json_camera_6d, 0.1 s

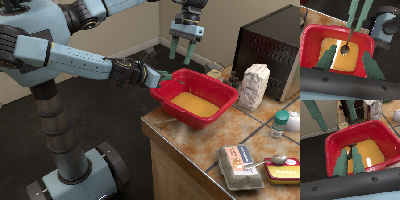R 59 -86 880, 72 -2 70, 62 48 -62, 11. L 106 -150 897, -21 92 33, -71 -37 60, 58. Camera 716, -4 -78 -63
{"right": {"position": [0.059, -0.086, 0.880], "rotation": [0.322, -0.876, -0.358, 0.620, 0.481, -0.620], "gripper": 0.011}, "left": {"position": [0.106, -0.150, 0.897], "rotation": [-0.673, 0.112, -0.731, -0.710, -0.375, 0.596], "gripper": 0.058}}

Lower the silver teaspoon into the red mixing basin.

{"right": {"position": [0.059, -0.086, 0.880], "rotation": [0.321, -0.876, -0.359, 0.620, 0.481, -0.620], "gripper": 0.000}, "left": {"position": [0.097, -0.141, 0.882], "rotation": [-0.736, 0.113, -0.668, -0.635, -0.459, 0.622], "gripper": 0.054}}
